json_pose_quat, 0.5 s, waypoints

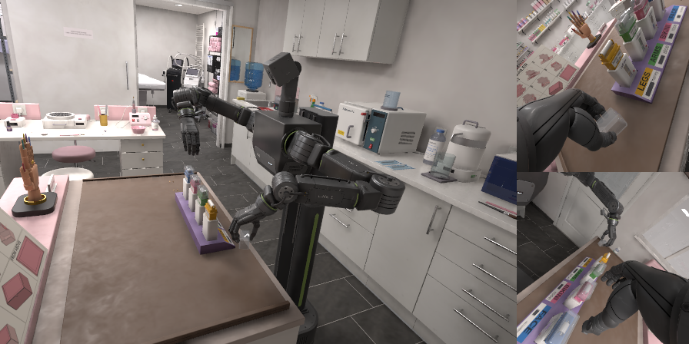R 417 -33 1102, -1 0 -100, -3 100 0, 70, tips 12 -2 104, 18 80 105, 4 80 105, -10 80 103, -24 81 89. L 355 370 957, -1 1 -100, -88 47 1, 24, tips 14 -21 104, 18 -58 105, 3 -57 105, -11 -56 102, -23 -54 92. Base. Camera 680 1060 1452, -42 -84 -35, -91 41 10
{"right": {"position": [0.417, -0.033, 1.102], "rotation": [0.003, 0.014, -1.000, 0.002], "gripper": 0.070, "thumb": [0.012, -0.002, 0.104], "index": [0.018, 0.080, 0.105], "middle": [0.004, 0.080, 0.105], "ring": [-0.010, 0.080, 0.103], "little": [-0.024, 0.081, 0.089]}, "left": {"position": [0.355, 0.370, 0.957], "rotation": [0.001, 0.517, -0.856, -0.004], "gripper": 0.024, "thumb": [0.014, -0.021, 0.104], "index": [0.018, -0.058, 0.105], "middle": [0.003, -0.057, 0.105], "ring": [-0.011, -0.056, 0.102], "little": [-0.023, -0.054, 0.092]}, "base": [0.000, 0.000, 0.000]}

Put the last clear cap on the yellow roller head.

{"right": {"position": [0.418, -0.032, 1.102], "index": [0.018, 0.081, 0.105], "little": [-0.024, 0.081, 0.090]}, "left": {"position": [0.393, 0.282, 1.055], "rotation": [0.002, 0.627, -0.779, -0.001], "gripper": 0.010, "thumb": [0.012, -0.038, 0.100], "index": [0.017, -0.047, 0.102], "middle": [0.003, -0.053, 0.104], "ring": [-0.010, -0.053, 0.101], "little": [-0.023, -0.055, 0.092]}}
